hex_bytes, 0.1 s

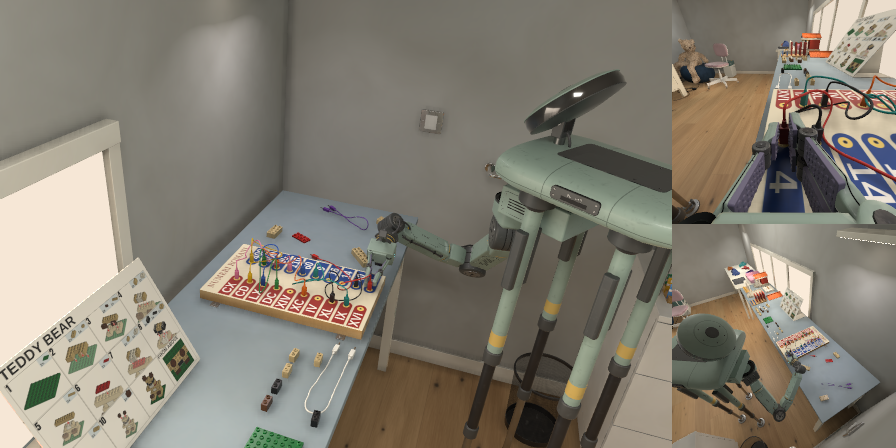R 175 909 1382, -29 28 -92, -95 0 30, 11. Base. Camera 1749, 3 47 88, 100 -7 0

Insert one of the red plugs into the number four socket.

8008017F67FE7F37FBC7C800800800
